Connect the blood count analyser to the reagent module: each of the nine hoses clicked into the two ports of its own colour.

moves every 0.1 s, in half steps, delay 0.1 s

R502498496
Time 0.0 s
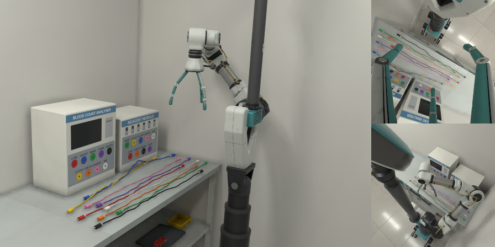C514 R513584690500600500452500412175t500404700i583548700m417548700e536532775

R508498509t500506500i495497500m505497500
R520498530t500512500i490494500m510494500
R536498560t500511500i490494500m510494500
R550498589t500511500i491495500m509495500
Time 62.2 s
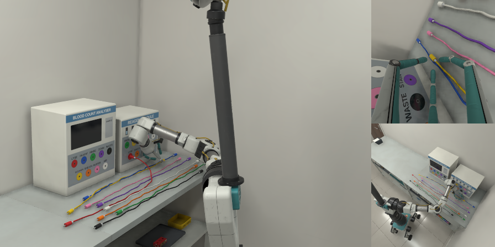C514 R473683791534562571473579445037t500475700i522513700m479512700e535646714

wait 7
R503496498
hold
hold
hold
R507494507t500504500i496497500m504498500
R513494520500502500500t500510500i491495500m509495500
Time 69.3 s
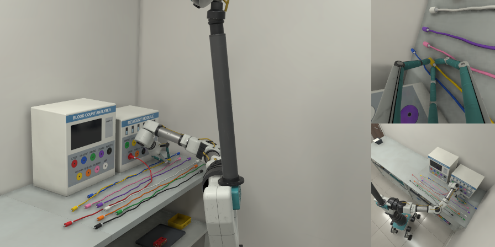C514 R485689801542561567459579454015t500485700i511505699m487507700e537646714

R502504499t500506500i495499500m504497500e494498499
Rt500502499i498501499m502499499
R502500499t500506498i493499498m507497498
R502498499t500508497i491497497m510496496
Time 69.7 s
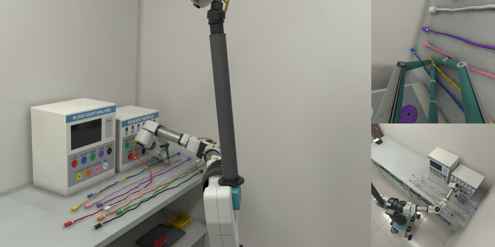C514 R485689801542561567459579454008t500489700i509503699m490505699e537646714

hold
R502496499
R502492499i491497497m508495497
R502488499
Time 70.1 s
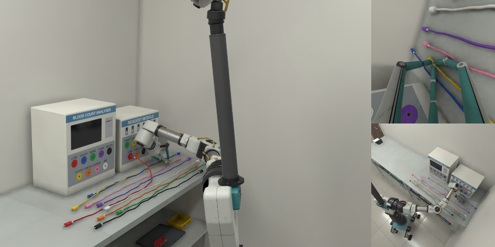C514 R485689801542561567459579454006t500491699i508503699m491505699e537646714

R502478496
R500462493
R498452489t500506498i490495497m509494497
R494450487t500507498i489495496m511494496
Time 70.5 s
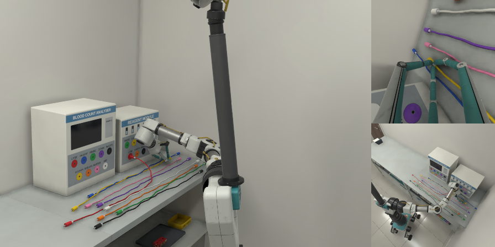C514 R484685801542561567459579454005t500491699i508503699m491505699e537645714

R494462487
R496476491
Rt500508497i488494495m512493495
hold
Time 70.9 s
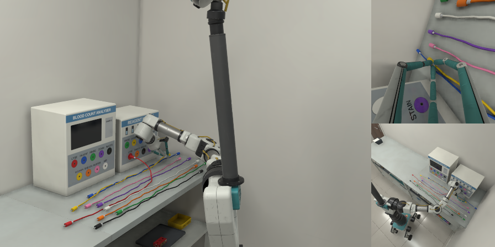C514 R483680800542561567459579454005t500492699i508503699m491505699e536644714

Rt500510496i486493494m514492494
R502496496
R501494494500498500500
R504490488500492500500
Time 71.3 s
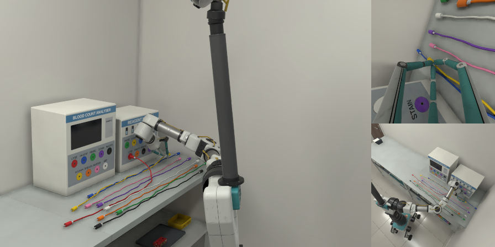C514 R483680800542561567459579454004t500493698i507504699m491505699e536644714

R504484478501482502500
R504476466503470501500
R503470455501458502500
R499466448500452500500
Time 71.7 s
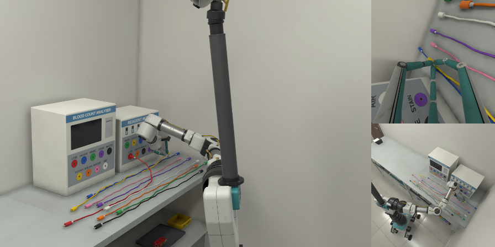C514 R483678797535560572464579451004t500493698i507504699m491505699e542643715

R497466445500450500500
R495466443500448500500
R494468444500448500500
R494466444500448500500
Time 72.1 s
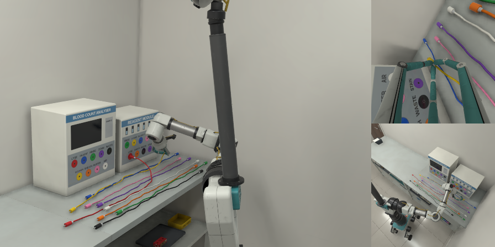C514 R480673788510560579481580442004t500493698i507504699m491505699e562635713

R493468447500448500500
R490468446500448500500
R490470449500448500500
R490468449501448502500
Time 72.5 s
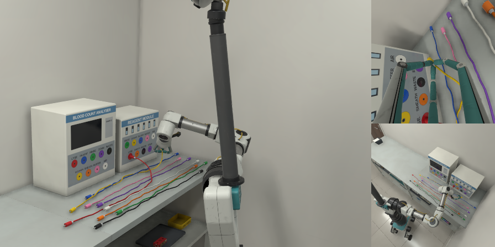C514 R478668781490560580497580440004t500493698i507504699m491505699e572630710

R488468450501448502500e577482468
R487468451501448502500
R488468453500448500500
R484470455502446499500
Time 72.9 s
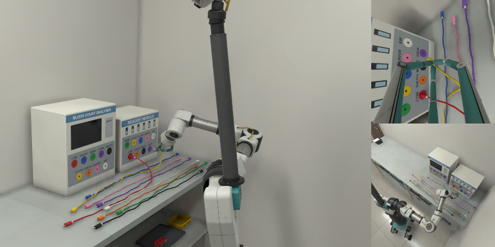C514 R473663772465559573516580442004t500493698i507504699m491505699e587626704

R484470455502446499500
R480470456501446502500
R477470458501448502500
R474470462501448502500
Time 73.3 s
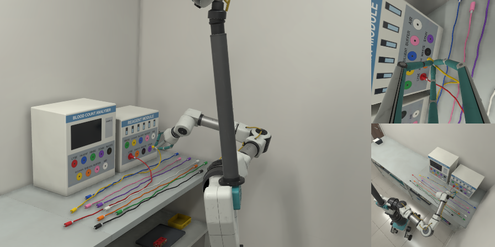C514 R469659764445559560532581450004t500493698i507504699m491505699e595625699

R469470468501450502500e512522497
R459472475501456502500
R450476483501466502500
R450484493
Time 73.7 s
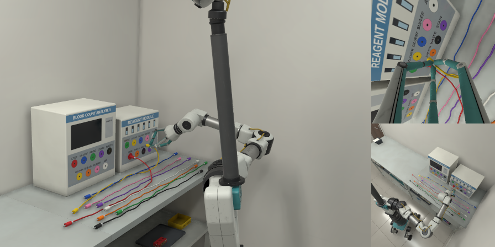C514 R462655759432558544543581460004t500493698i507504699m491505699e595628700

R457492500
R472496504
R483498504
hold
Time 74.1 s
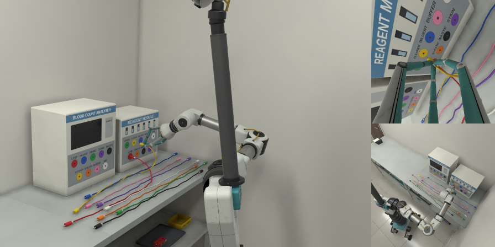C514 R456654760430558542545581462004t500493698i507504699m491505699e591628703

hold
hold
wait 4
R489496505501498497500
R476494511
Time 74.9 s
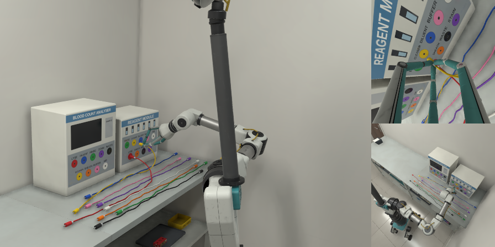C514 R455654760430558542544581462004t500493698i507504699m491505699e590629703

R470496516501498497500
R471496514
R481496511
R487494506
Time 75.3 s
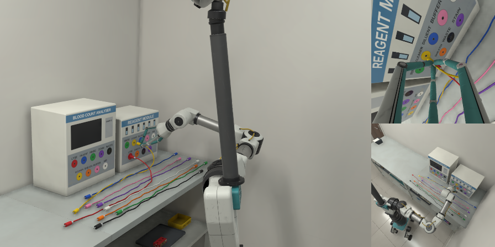C514 R451655762430559541546580463004t500493698i507504699m491505699e585629705

R489496502
R489496502
R488496503
R484494506
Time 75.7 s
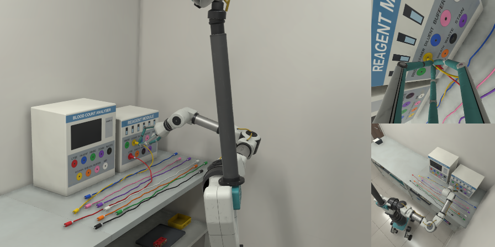C514 R449654764431559541546580463004t500493698i508504699m491506699e582630707

R479492509
R473494511
R472494512
R472494509
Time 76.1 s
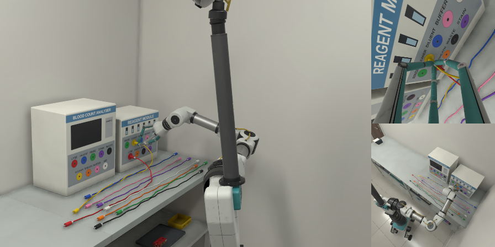C514 R447654765431560541547580462004t500497697i508507699m492509699e579630708

hold
R483496504
R493500500t500502500
R502504496
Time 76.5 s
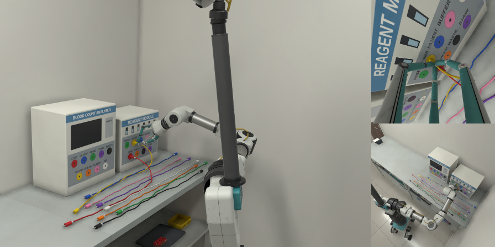C514 R446653765431560541547580462005t500499696i508509699m492511699e578631708

R510504493t500503499
R512504492
hold
hold
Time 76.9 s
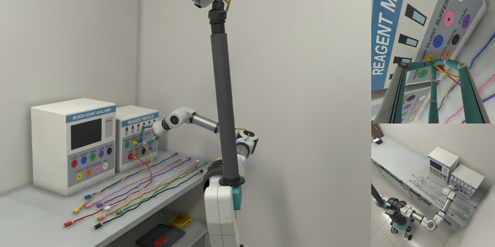C514 R447654765431559541546580463003t500495697i508505699m492506699e580630708

R504498495
hold
Rt500503500i491497497m508496497
Rt500502500
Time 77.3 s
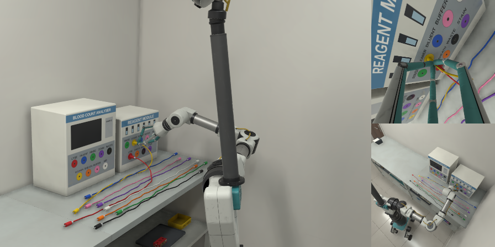C514 R447654764430559541546581463000t500495697i507502699m493503699e581630707

hold
Rt500503499i491497497
Rt500501500i493498498m506498498
R499498498t500492501i502503499m498503500
R505494497t500483502i511509500m489508501
R514484493t500481502i514511501m486510501e506506498
R531474489500504500500i512508501m488507501
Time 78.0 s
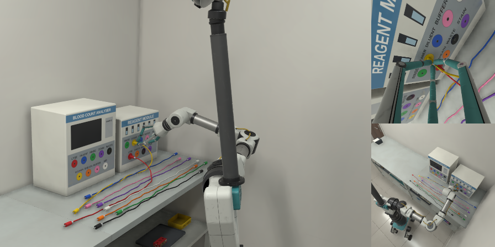C514 R448654765431559541546580463020t500482699i514508699m486508699e582630707

R552470487500512500500t500496500m495503500
R568478490502522499500
R583486495501534497500
R590496502501544497500
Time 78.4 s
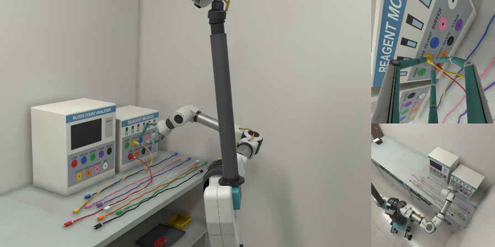C514 R454651764433559545544580460038t500475700i522513700m478513700e586629705

R595506509498550497500e537476476
R593512513499550498500e533484478
R590518516499550498500
R590522519501552497500
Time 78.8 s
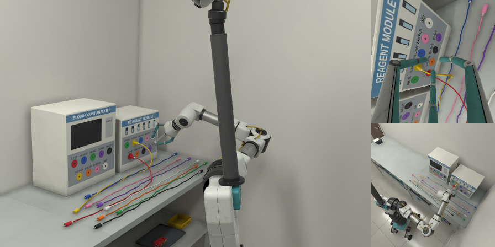C514 R470652766447560560534580450038t500475700i522513700m478513700e593625700

R589524522499552496500
R588526523499552496500
R586528524499552496500
R586530524499552496500
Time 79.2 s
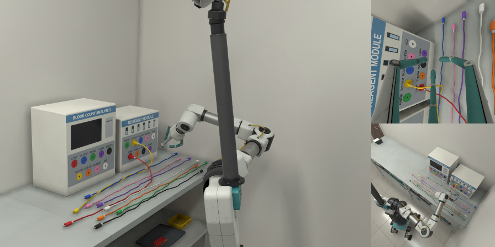C514 R487657771469561573518579442038t500475700i522513700m478513700e596621698

R584530525499552496500
R584532528501552497500
R582532529501552497500e483502511
R582534529501550497500
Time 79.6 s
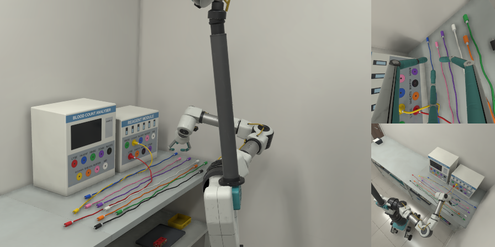C514 R502662776493561579502579439038t500475700i522513700m478513700e595619698

R580536530499550496500
R582538532499552496500
R578540534499552496500
R577542535501552497500
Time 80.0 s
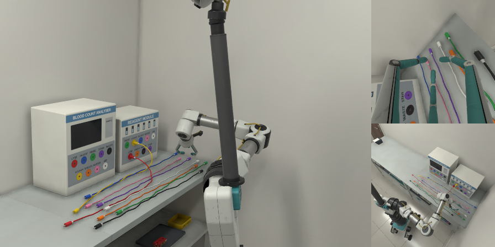C514 R515668781513562578488579440038t500475700i522513700m478513700e592619700

R573546538501552497500
R568550536499542498500
R558550536499528498500
R543542529
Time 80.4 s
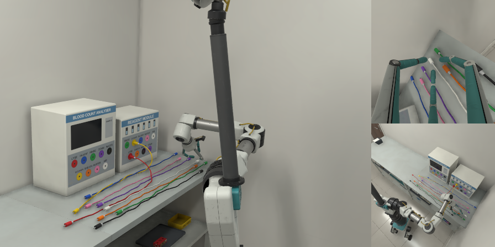C514 R530677787537562570471579445038t500475700i522513700m478513700e586621703

R528528517i500499500
R516516509
hold
hold
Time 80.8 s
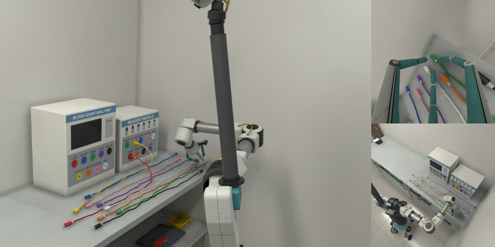C514 R534682791539561568470579446038t500475700i522512700m478513700e587621703

hold
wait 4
R511510512t500505500i495498500m505497500
R519522525501500502500i490495500m509495500
R522530529t500505500i495498500m504497500e496514505
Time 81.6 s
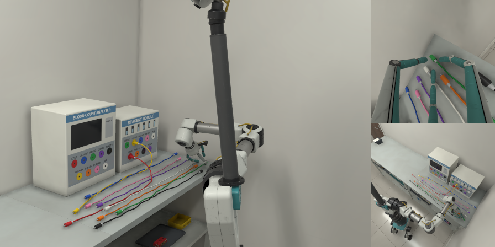C514 R535683792539561568470579446031t500478700i519511700m481511700e587621703

R514526522t500505500i496497500m504497500
R507520510t500502499i497498499m503498499
R504514502t500506498i491495497m509495497
R504508502t500502500i498499500m502499500
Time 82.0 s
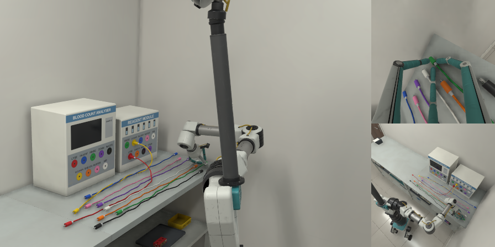C514 R537688795539561569469579447018t500483699i513507699m487507699e587622703

R505504504t500505499i496498499m504498499
R505500504t500499501i504502502m496502502
R505498504
R503498501
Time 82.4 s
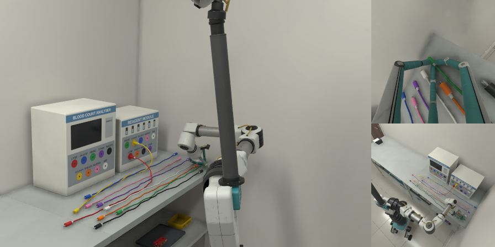C514 R538689796539561569469579447011t500487698i510506698m490505698e586622703

R502498496i502502501m498502501
Ri502502500
hold
Rm498503500
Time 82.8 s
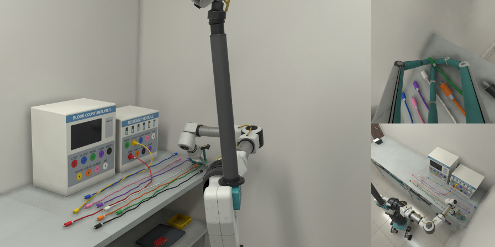C514 R538689796539561569469579447016t500485699i512506699m487506699e587622703

R501498497i502503501
hold
Rm499504501
R501500497t500505500i497500501m503500501
R501502497i496499500m504499500
Rt500505500i496499500m504499500
Rt500499500i495498500m505498500
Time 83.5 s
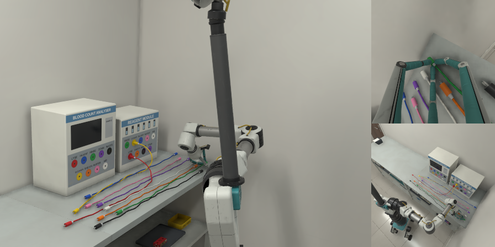C514 R538689796539561569469579447009t500488700i510504700m490505700e586622703

Rt500503499i497499499m503499499
Rt500508497i493497497m507497497
R502496499t500509497i493497497m507497497
hold
R501492497i492497497m508497497
R501488497
R501478497
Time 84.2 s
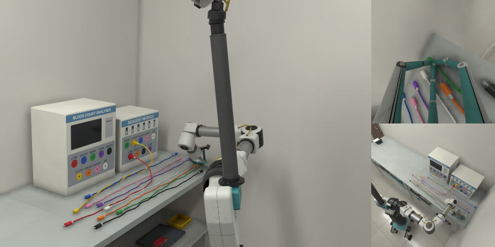C514 R538689796539561569469579447006t500490699i508504699m491504699e586622703

R500462493i492495497m509495497
R498452489t500507498i490494496m510495496
R497452488t500508497i489494495m511494495
R497462488t500509497i487493495m513493495
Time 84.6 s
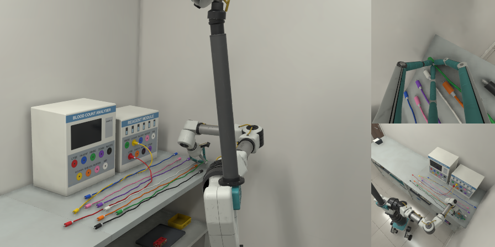C514 R537685796539562569469579447005t500492698i508504699m492505699e587621703

R499476491
hold
hold
hold
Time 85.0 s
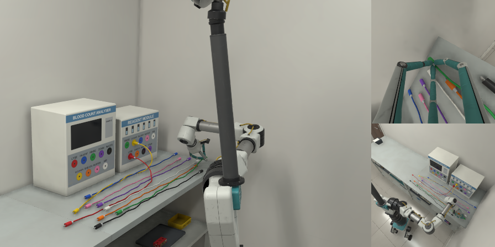C514 R537680795539562569469579447004t500493698i508504699m492505699e588621702

R487480492
R471460488
R438434491e456522524
R417418498500498500500
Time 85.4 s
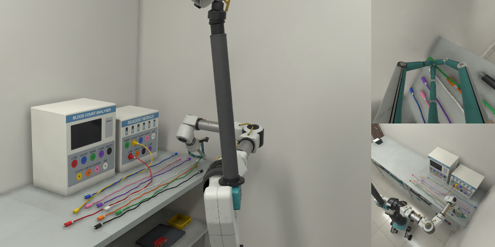C514 R533676794539561569469579447004t500493698i508504699m492505699e585621704

R408418499501484502500
R414424497503468501500
R424430491503456501500
R428432486504450502500
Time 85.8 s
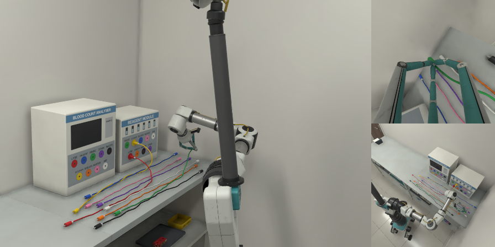C514 R518664794529561573476579443004t500493698i508504699m492505699e580623706

R427436481504448502500
R427440477504446502500
R427442470501446502500e525504491
R428446464501448502500
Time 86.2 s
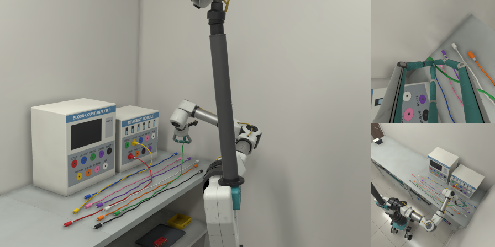C514 R506655792509560579491580440004t500493698i508504699m492505699e583622705

R428452457501448502500
R429458451504448502500
R431462443502448503500
R433468439502448503500
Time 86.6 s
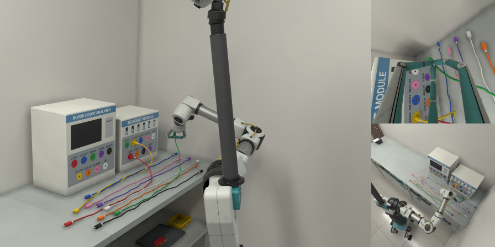C514 R492648786486560579508580441004t500493698i508504699m492505699e586623704

R434476434501448502500
R436482432501446502500
R438490429501448502500
R439494427502448503500e525518491
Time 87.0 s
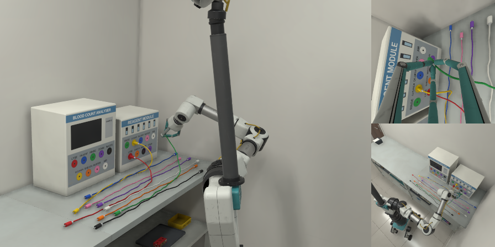C514 R478644774461559570526581447004t500493698i508504699m492505699e591623701

R440502425502448503500e517518493
R441508426502446503500e516522494
R442514428501448502500e512522497
R441520429501448502500
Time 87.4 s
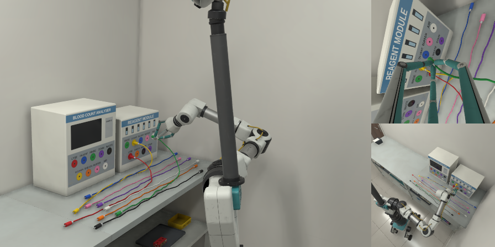C514 R467646761441558557539582457004t500493698i508504699m492505699e594626700

R432530427501456502500
R422536427501466502500
R423538439501480502500
R429532456
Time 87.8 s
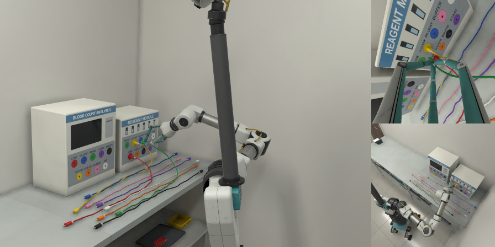C514 R454651750430557544546582467004t500493698i508504699m492505699e591628702

R449522478
R468510492
hold
hold
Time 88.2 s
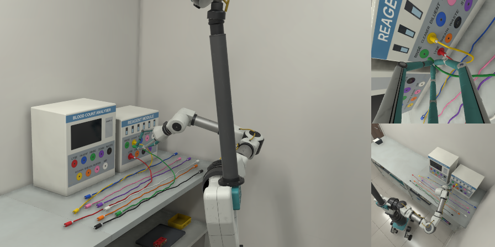C514 R448654747430557543547582468004t500493698i508504699m492505699e586629705

hold
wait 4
R489496502497500499500
R479496509496500501500
R472496512
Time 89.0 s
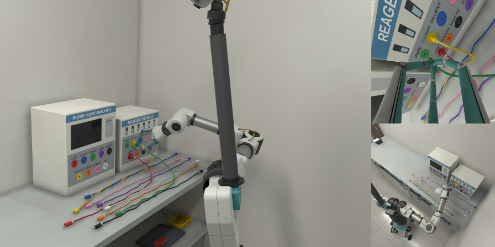C514 R447654748430557542547582467004t500493698i508504699m492505699e584629706

R473498513
R481496508
R487496506
R489496502
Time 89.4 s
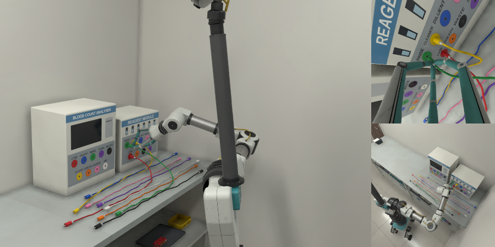C514 R443654750429558541547582466004t500493698i508504699m492505699e581630707

R492494503
R489494505
R484492506
R478492507
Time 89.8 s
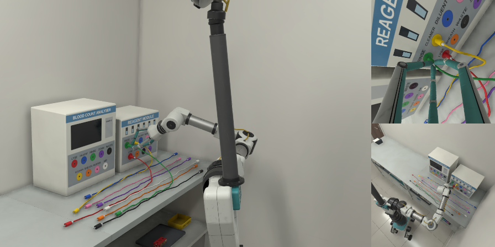C514 R441654751430558541547582466004t500493698i508505699m492505699e578631708

R473494511
R475496512
R475496512t500506498
R476498511
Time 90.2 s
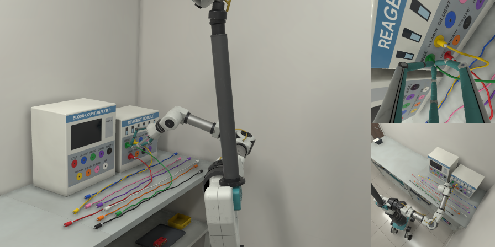C514 R439653752430558541547581466005t500497697i508509699m492509699e575631709

R481500508
R494500502
R502504496
R510504493
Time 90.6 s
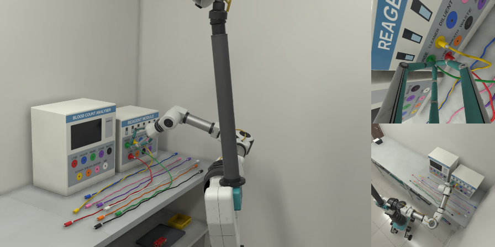C514 R438653752430558541547581466005t500498696i508509699m492510699e575632710

R512504492
R509502492
hold
Ri486492494
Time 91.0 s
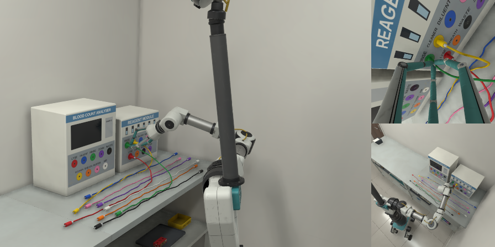C514 R439654752429557541546582466003t500494698i508504699m492505699e577631709

R502498496t500503499i492497497m508496497
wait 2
R501498497t500501500i494499498m505498498
R501496497t500492501i502503499m497503499
R508486494t500483502i511509501m489508501
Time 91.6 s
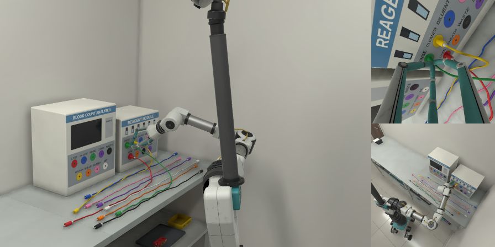C514 R440654751429557542546582466001t500495697i507502699m493503699e578631708

R518476491t500481502i514510501m486510501e512506497
R537460487500508500500
R550452485499518498500
R565450490499532498500
